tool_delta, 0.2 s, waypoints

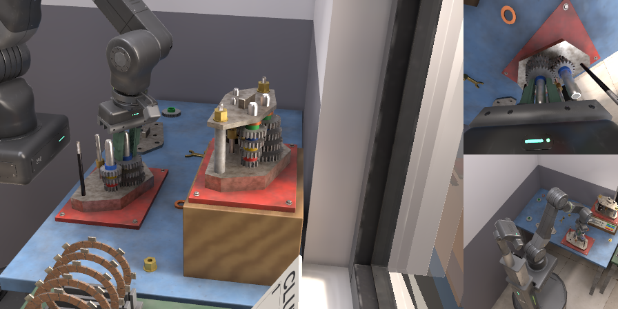R -208 468 965, -14 98 15, -73 0 -69, 23. Base. Camera 566, 1 44 90, 100 -3 0

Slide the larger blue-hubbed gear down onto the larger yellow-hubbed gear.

R500500501500500500515 B500500500
